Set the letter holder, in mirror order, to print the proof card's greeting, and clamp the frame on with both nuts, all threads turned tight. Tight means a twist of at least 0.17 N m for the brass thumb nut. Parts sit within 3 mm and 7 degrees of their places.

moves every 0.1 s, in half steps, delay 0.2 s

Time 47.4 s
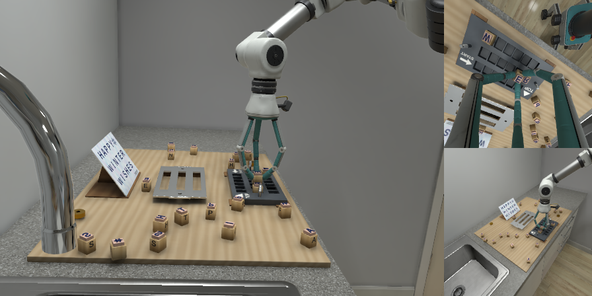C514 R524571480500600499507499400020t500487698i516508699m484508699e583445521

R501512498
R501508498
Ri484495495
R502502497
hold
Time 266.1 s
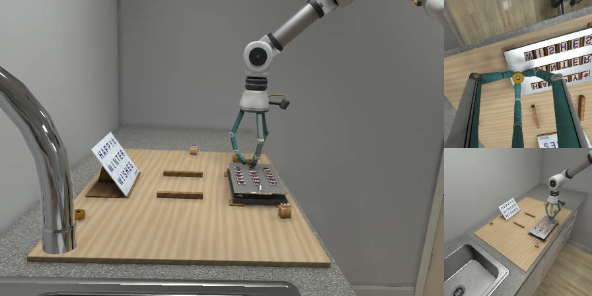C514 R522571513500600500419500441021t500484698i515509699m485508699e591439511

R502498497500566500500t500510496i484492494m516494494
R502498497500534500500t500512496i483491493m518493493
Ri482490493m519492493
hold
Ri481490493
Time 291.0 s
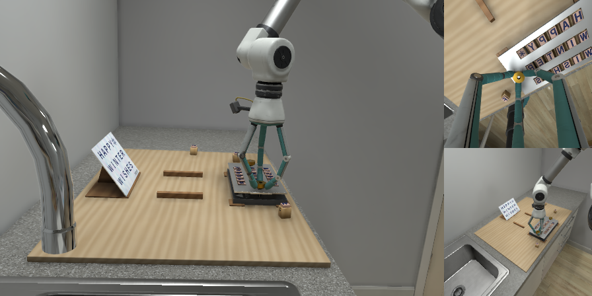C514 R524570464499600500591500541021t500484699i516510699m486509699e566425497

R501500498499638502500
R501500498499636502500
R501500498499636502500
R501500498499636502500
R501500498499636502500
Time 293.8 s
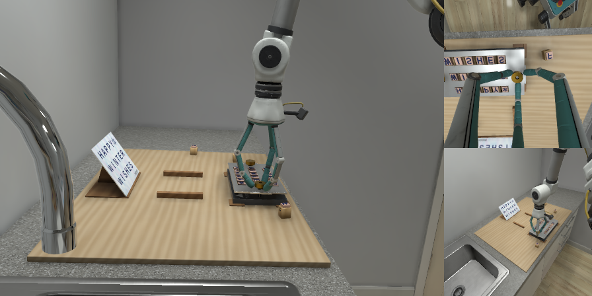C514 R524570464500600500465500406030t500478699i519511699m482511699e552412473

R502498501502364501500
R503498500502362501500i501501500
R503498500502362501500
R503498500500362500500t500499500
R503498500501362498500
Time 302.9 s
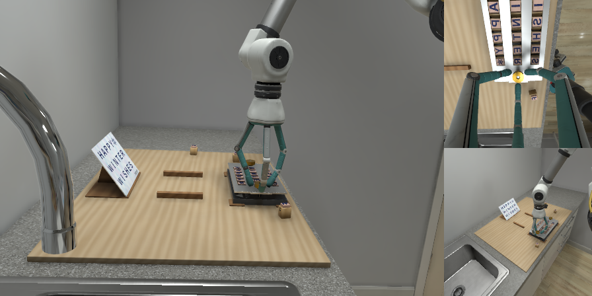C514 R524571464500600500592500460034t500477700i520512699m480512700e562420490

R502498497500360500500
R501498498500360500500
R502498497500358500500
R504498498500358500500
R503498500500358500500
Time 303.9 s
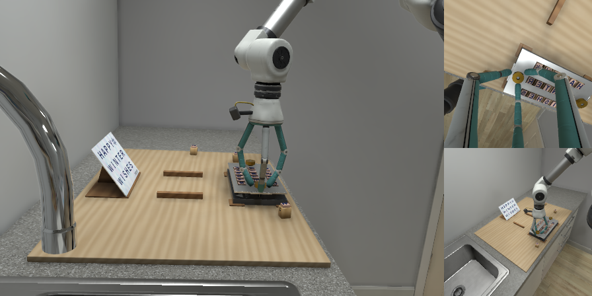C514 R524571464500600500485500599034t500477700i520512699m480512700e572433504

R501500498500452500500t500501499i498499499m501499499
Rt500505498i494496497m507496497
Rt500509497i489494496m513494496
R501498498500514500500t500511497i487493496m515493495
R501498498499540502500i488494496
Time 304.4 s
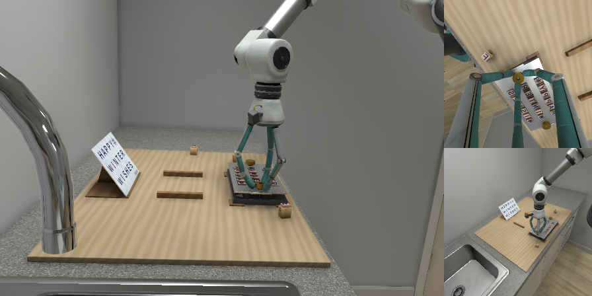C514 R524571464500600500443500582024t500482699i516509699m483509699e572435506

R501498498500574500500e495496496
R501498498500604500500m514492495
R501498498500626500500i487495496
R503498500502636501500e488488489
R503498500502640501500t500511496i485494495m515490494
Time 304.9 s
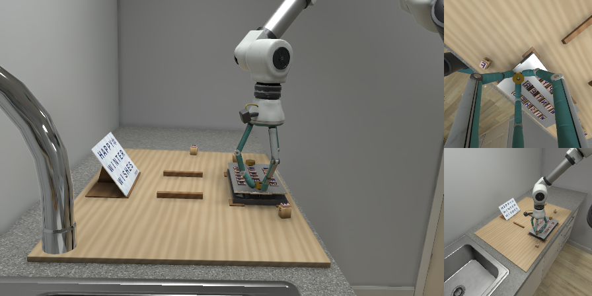C514 R524571464500600500482501598021t500484699i515508699m485509699e571433504

R503498500500642500500t500513495i483493494m517489493
R504498498500642500500t500514495i481492493m519488492
R504498498500642500500
R504498498500640500500i481493493
R504498498500642500500m519487492
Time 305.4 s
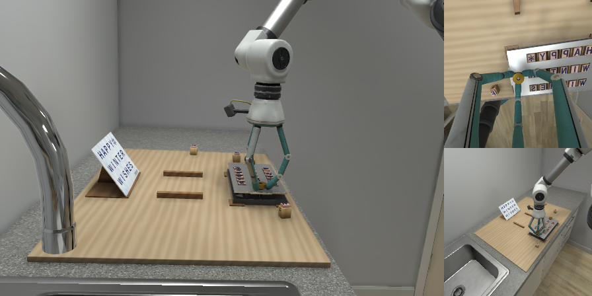C514 R524571464500600500566500575021t500484698i515508699m485509699e569430501

R504498498500642500500
R504498495500642500500
R504498495500640500500
R504498495500640500500
R504498495500642500500
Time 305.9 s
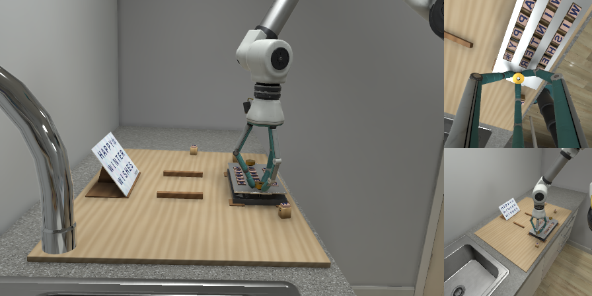C514 R524571465500600500597500475021t500484699i515508699m485509699e563422492

R504498495500642500500i480494494m518487493
R502498494500642500500
R502498494500642500500
R501498496499642502500
R501498496499640502500
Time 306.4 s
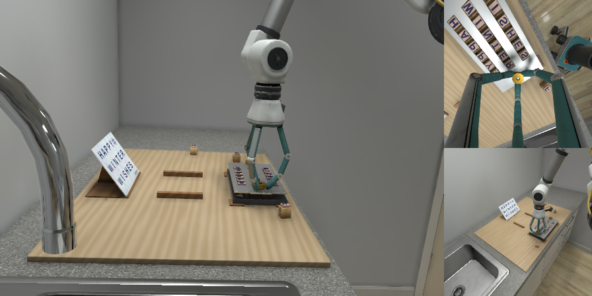C514 R524571465501600500530500405021t500483699i514508699m484508699e555415480

R501498496500640503500i482495494m520490493
R500498497502642501500
R500498497500642500500
R500498497499642502500
R500498497499640502500
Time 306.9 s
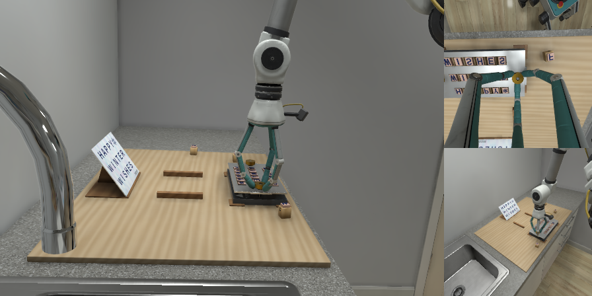C514 R525571464500600500443500418021t500484699i514508699m484508699e551412472

R500498497499640502500
R498498499500632500500
R500498500500614500500
R500498500502584501500
R500498500502548501500t500512497i486495495m518491494
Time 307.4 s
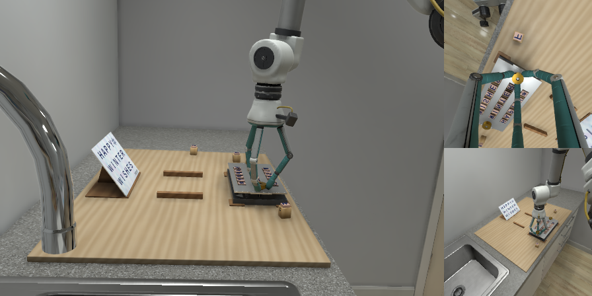C514 R524571464501600500401501512021t500484699i513508699m483508699e548410466

Rt500509498i489496496m515493495
Rt500511497i487495496m518492494
Rt500513496i485494495m520491493
Rt500515495i483493494m521489492
Rt500511496i487495495m516492494
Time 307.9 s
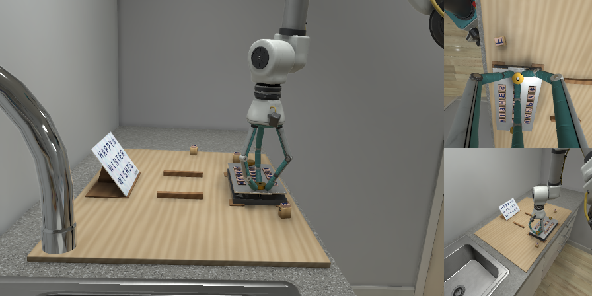C514 R524571464500600500409500541021t500483699i514508699m484508699e548410465

Rt500504499i496498499m505497499
Rt500499500i501500500m499500500
Rt500499500i501501500m499501500
Rt500499500i501502500m499501500
Rt500498500i502502500m498502500
Rt500497500i503502500m497502500
Rt500497500
Ri502501500m499501500
Ri502501500m500501500
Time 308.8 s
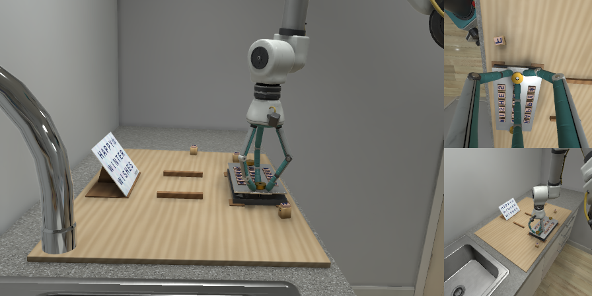C514 R524571464500600500408500540029t500479699i517510699m480510700e548410465

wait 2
R503498500500496500500
R503496500500474500500
R503496500500446500500
R503496500499410502500t500499500
R504496501499386502500
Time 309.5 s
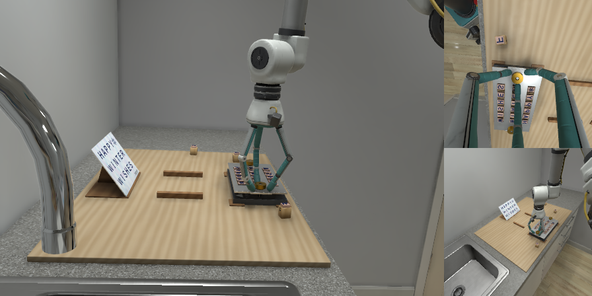C514 R524571464500600500404500529034t500477699i520512699m479511700e548410465

R504496501500370500500
R504496501500364500500
R503498500500364500500e510516534
R502498497500364500500
R503498500500364500500e514520545
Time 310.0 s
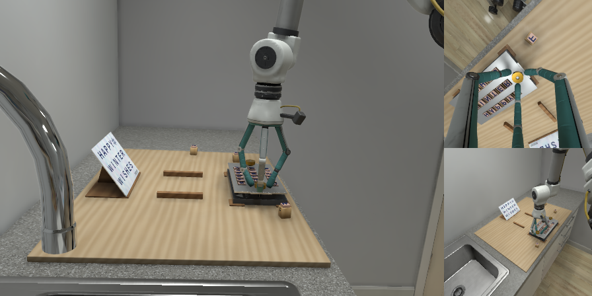C514 R524571464500600500418500443034t500476699i520512699m479511700e550411470

R503498500500362500500
R502498501503362500500
R503498502502362501500e526528556
R503496500502364501500
R503498500500364500500
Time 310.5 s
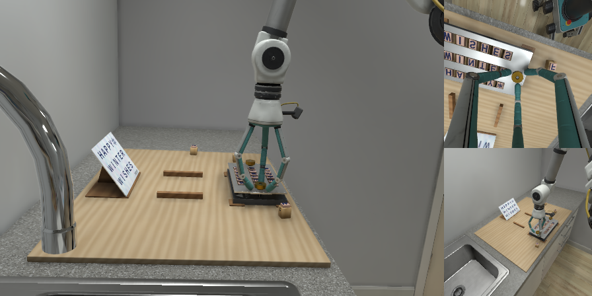C514 R524571464500600500492500400034t500476699i520512699m479511700e553413476

R503498500500364500500
R503498500501362498500
R503498500502362501500
R503498500502362501500
R504498498500362500500
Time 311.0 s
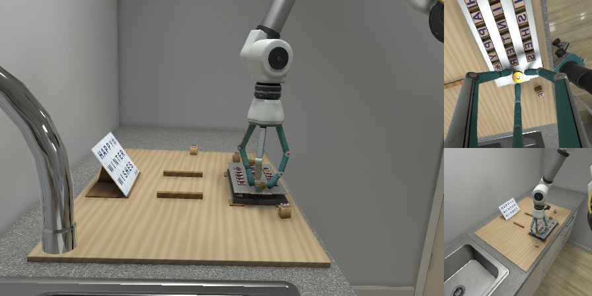C514 R524571464500600500585500447034t500476699i520512699m479511700e561420489

R502498497500362500500
R501498498500362500500
R501498498502364501500
R501498498502364501500
R502498497500362500500
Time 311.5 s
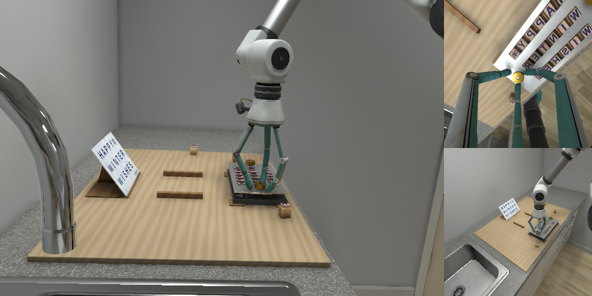C514 R524571464500600500591500541034t500476699i520512699m479511700e567427498

R504498498500362500500
R503498500500362500500
R501496498500362500500
R502498497500364500500t500502500i498499500m503499500
R502498497500380500500t500505500i496498500m505498500
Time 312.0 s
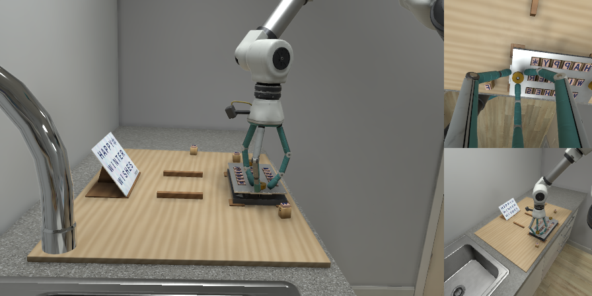C514 R524571465500600500516500599034t500476699i520512699m479511700e570432503

R501498498500400500500
R503498500500436500500t500505500i496498500m504497500
R501500498500466500500t500505500i496498500m504498500
Rt500501500i500499500m502500500
R501500498500502500500t500506498i493496498m509496497
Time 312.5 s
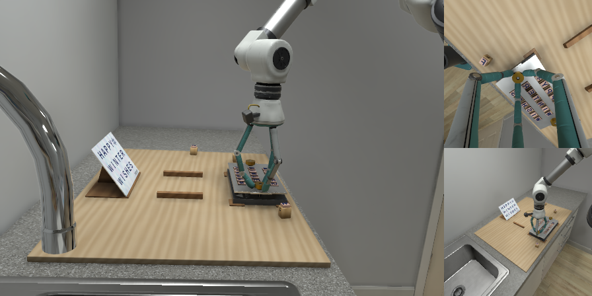C514 R524571464500600500454500589024t500482700i516510700m484509700e572434505

R501500498500526500500t500511496i486491495m516491494
R501500498500556500500t500515494i481489492m521489491
R501498498502592501500m520489492e494496495
R501498498502618501500t500509498i487495496m513491495
R503498500500632500500
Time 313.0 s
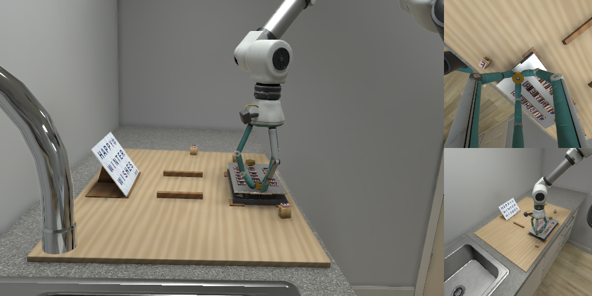C514 R524571464500600500469500595021t500483698i515507699m485509699e571434505

R503498500500638500500t500510497i486495495m514490494
R501498498500640500500t500512496i484494494m516490494
R502498497500642500500t500513495i482493493m518489492
R502498497500642500500t500514495i481492493m519488492
R504498498500642500500t500513496
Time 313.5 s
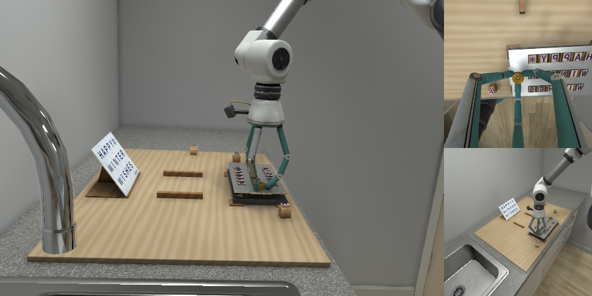C514 R524571464500600500567500574021t500483699i515508699m485509699e568430501

R504498498500642500500m519487492
R502498497500642500500
R502498497500642500500
R502498497500640500500
R502498497500640500500e470478463
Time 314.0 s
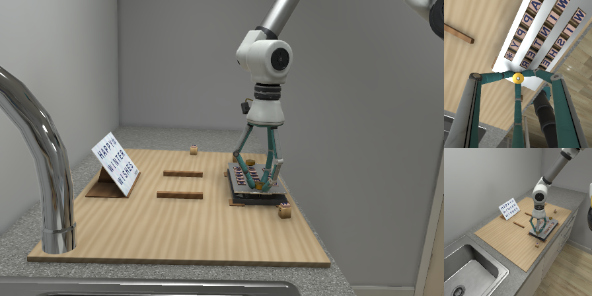C514 R524571465500600500600500492021t500483699i515508699m485509699e565425496

R502498497500640500500i480493493
R502498497500642500500
R502498497500642500500
R501498496500642500500
R501498496500642500500
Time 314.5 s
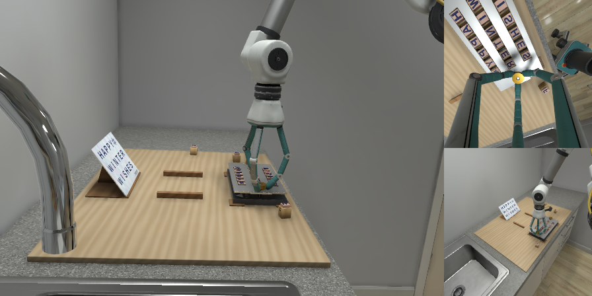C514 R524571465500600500547500412021t500483699i515508699m485508699e558418485

R501498496500640500500
R501498498502640501500
R501498498502640501500i481495493m518488493
R501498498500642500500
R501500498500642500500t500512496i483496494m516490494
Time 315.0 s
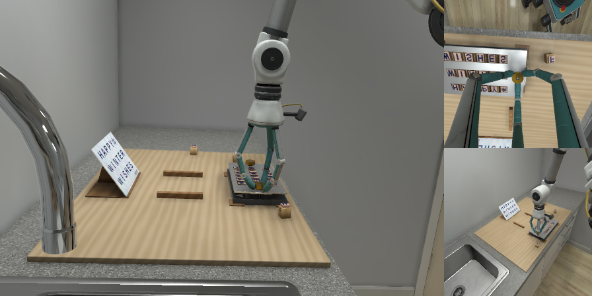C514 R524572464500600500450500413021t500483699i514508699m485508699e552413474

R500500500499640502500t500513496i482495494m518489493
R500498500500640500500t500514495i481494493m519488492
R501500498500638500500
R501500498500622500500
R501498498502600501500t500509498i487497496m513491496
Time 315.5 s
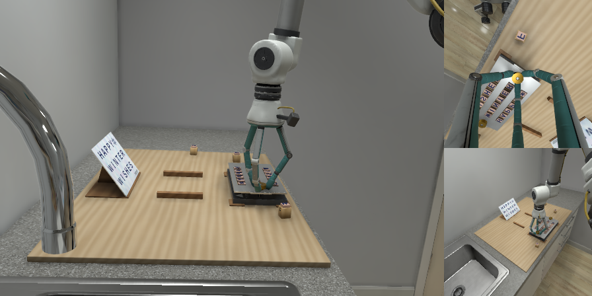C514 R524572464500600500400500497021t500483699i514508699m484508699e549411467

R503498500500564500500t500510497i485496495m515490495
R503498500499534502500t500512497i483495494m517489494
Rt500509497i487497495m513491495
Ri488497496
R503500500500500500500
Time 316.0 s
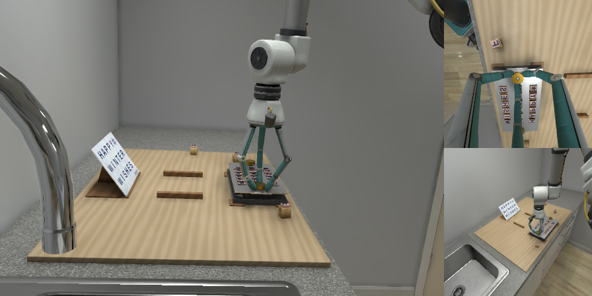C514 R524572464500600500414500551021t500483699i513509699m484508699e548410465

Ri487496496
Rt500509498
Rt500510497i485495495m515490495
Rt500505499i493498498m508495498
Rt500500499i500500501m500500501
Rt500499500i501501500m499501500
Rt500499500i501501500m498501500
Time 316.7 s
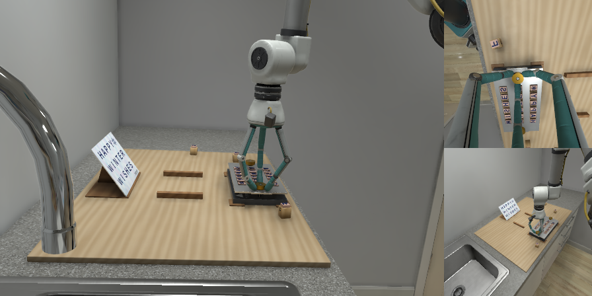C514 R524572464500600500414500551023t500482699i514509699m484508699e548410465

Rt500498500i502501500m498501500
Rt500497500i503502500m497501500
Rm497502500
Rt500499500i503502500m497502500
R503498500t500501500i502502500
Ri502502500m498501501
R503498500500486500500m498501501
R503496500500460500500
R503496500500426500500i499499500
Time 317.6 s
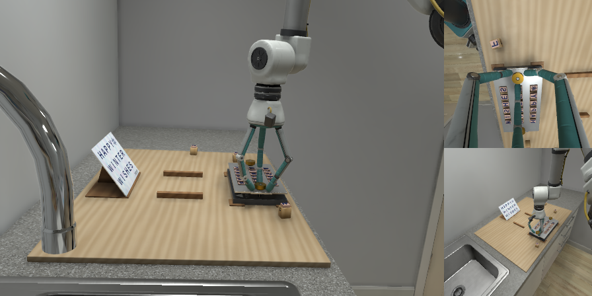C514 R524572464500600500413500550031t500479699i519512699m480510699e548410465

R503496500500394500500
R503498500500372500500m501500500
R503498500500362500500
R503498500500360500500t500499500i502501501
R503498500500358500500
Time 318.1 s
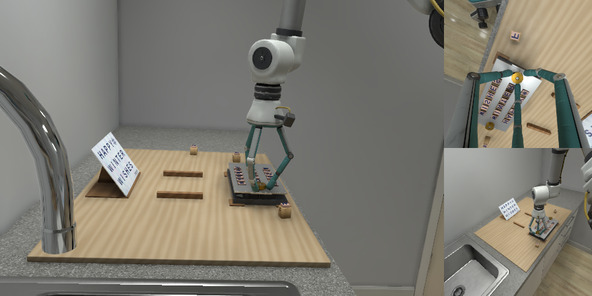C514 R524571464500600500401500490031t500479699i518511699m479511699e548410466

R503498500500358500500i501500500
R503498500500358500500t500499500
R503498500500360500500
R503498500500360500500m500501500e523524554
R504498501500360500500i501500500
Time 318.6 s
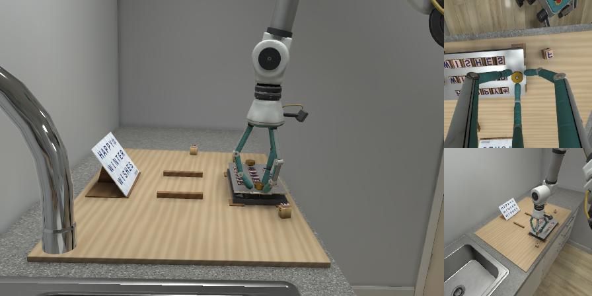C514 R524571464500600500466500406032t500477699i519511699m480511699e551412472

R502498501500358500500
R504498501500368500500t500503501i497498501m504498501
R503498500502386501500m504498500
R503498500502416501500t500504500i496498500m504498500
R501500498503452500500t500505500i496497500m505498500
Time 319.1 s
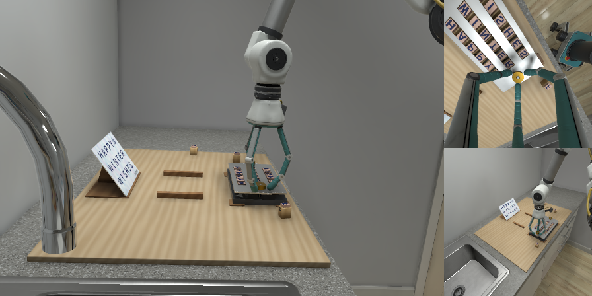C514 R524571464500600499551499414029t500479699i518511699m482510700e556416481

R501500498t500504499i496497499m504498499
Rt500509497i489491496m511493496
R501500498500506500500t500515494i481487492m518489492
R501500498499518502500t500513495i483488493m516491493
R501500498499532502500t500510497i487490495m513493495
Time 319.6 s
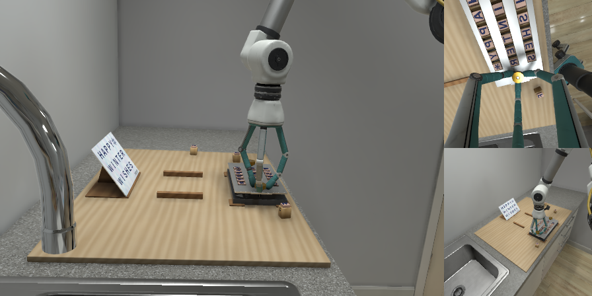C514 R524572464500600500573500432021t500483699i514510699m486508699e557418485

R501498498500546500500t500511497i486490495m513491495
R503500500500554500500t500513496i483490493m514489494
R503500500500560500500t500515495i480489492m516488493
R503498500500556500500t500512496i484491494m513490495
R503498500500550500500t500513495i483489493m515489493
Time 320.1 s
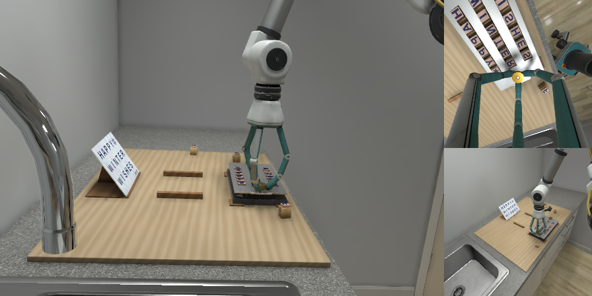C514 R524572464500600500550500413021t500483699i514509699m487509699e555416481

R503498500500536500500t500510497i487491495m511491495
hold
Rm511491496
hold
hold
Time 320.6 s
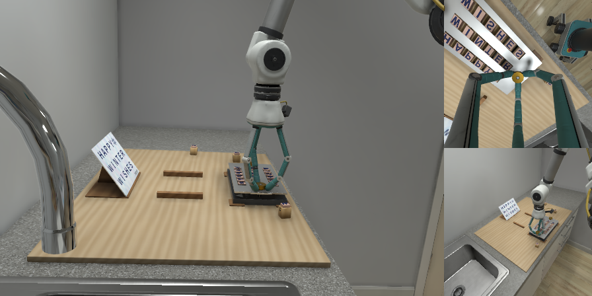C514 R524572464501600500528500404021t500482699i514509699m486508699e554415479

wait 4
R504500501502514501500
R504500501502528501500
R503498500500544500500t500511497i486491495m512490495
R503498500500554500500t500513496i484489494m515489494
R503500500500562500500t500515496i482488493m517488493
